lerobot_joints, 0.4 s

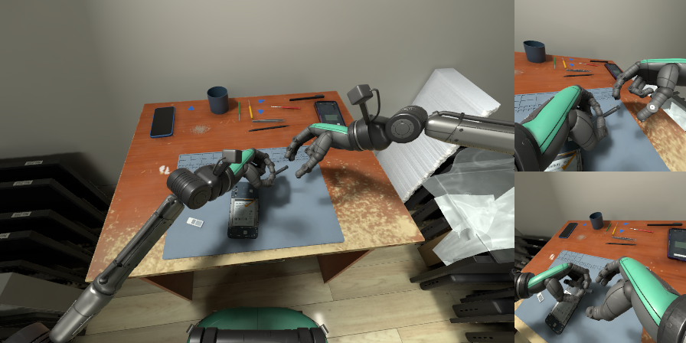R joints 96 65 -105 115 99 -28 47, 467 -84 879, -29 67 -69, 96 21 -20, 49, tips 15 4 125, 21 68 125, 4 69 125, -9 33 67, -19 34 62. L joints 13 22 -32 119 30 -48 57, 458 -42 832, 1 -80 -61, -100 0 -1, 0, tips 18 -36 106, 19 -53 108, 6 -44 68, -10 -41 60, -22 -41 54. Torso joints 216. Base. Head 0 44. Camera 148 0 1257, 60 0 -80, 0 -100 0
{"right_j1.pos": 95.6, "right_j2.pos": 64.8, "right_j3.pos": -104.8, "right_j4.pos": 114.7, "right_j5.pos": 98.8, "right_j6.pos": -28.3, "right_j7.pos": 46.7, "right_grip.pos": 52, "right_thumb_x.pos": 14.6, "right_thumb_y.pos": 3.9, "right_thumb_z.pos": 124.6, "right_index_x.pos": 20.8, "right_index_y.pos": 67.6, "right_index_z.pos": 125.1, "right_middle_x.pos": 3.9, "right_middle_y.pos": 69.2, "right_middle_z.pos": 124.8, "right_ring_x.pos": -8.8, "right_ring_y.pos": 32.7, "right_ring_z.pos": 67.5, "right_little_x.pos": -19.2, "right_little_y.pos": 34.0, "right_little_z.pos": 62.0, "left_j1.pos": 13.1, "left_j2.pos": 22.3, "left_j3.pos": -31.5, "left_j4.pos": 118.6, "left_j5.pos": 30.1, "left_j6.pos": -47.8, "left_j7.pos": 56.8, "left_grip.pos": 0, "left_thumb_x.pos": 18.2, "left_thumb_y.pos": -36.0, "left_thumb_z.pos": 106.4, "left_index_x.pos": 19.2, "left_index_y.pos": -52.7, "left_index_z.pos": 108.0, "left_middle_x.pos": 6.4, "left_middle_y.pos": -43.7, "left_middle_z.pos": 68.1, "left_ring_x.pos": -9.9, "left_ring_y.pos": -41.1, "left_ring_z.pos": 59.9, "left_little_x.pos": -21.8, "left_little_y.pos": -40.6, "left_little_z.pos": 54.2, "t1.pos": 216.4, "forward.pos": 0.0, "left.pos": 0.0, "turn_left.pos": 0.0, "pan.pos": 0.1, "tilt.pos": 43.9}

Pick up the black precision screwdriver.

{"right_j1.pos": 95.6, "right_j2.pos": 64.8, "right_j3.pos": -104.8, "right_j4.pos": 114.7, "right_j5.pos": 98.8, "right_j6.pos": -28.3, "right_j7.pos": 46.7, "right_grip.pos": 36, "right_thumb_x.pos": 14.6, "right_thumb_y.pos": 16.0, "right_thumb_z.pos": 124.6, "right_index_x.pos": 21.6, "right_index_y.pos": 63.5, "right_index_z.pos": 125.1, "right_middle_x.pos": 3.3, "right_middle_y.pos": 65.1, "right_middle_z.pos": 125.8, "right_ring_x.pos": -9.0, "right_ring_y.pos": 32.6, "right_ring_z.pos": 66.8, "right_little_x.pos": -18.3, "right_little_y.pos": 34.2, "right_little_z.pos": 62.6, "left_j1.pos": 13.1, "left_j2.pos": 22.3, "left_j3.pos": -31.5, "left_j4.pos": 118.6, "left_j5.pos": 30.1, "left_j6.pos": -47.8, "left_j7.pos": 56.8, "left_grip.pos": 0, "left_thumb_x.pos": 18.8, "left_thumb_y.pos": -38.6, "left_thumb_z.pos": 105.4, "left_index_x.pos": 19.9, "left_index_y.pos": -49.9, "left_index_z.pos": 106.1, "left_middle_x.pos": 6.3, "left_middle_y.pos": -43.7, "left_middle_z.pos": 68.2, "left_ring_x.pos": -10.0, "left_ring_y.pos": -41.1, "left_ring_z.pos": 59.9, "left_little_x.pos": -21.4, "left_little_y.pos": -40.6, "left_little_z.pos": 54.3, "t1.pos": 216.4, "forward.pos": 0.0, "left.pos": 0.1, "turn_left.pos": 0.0, "pan.pos": 0.2, "tilt.pos": 43.9}
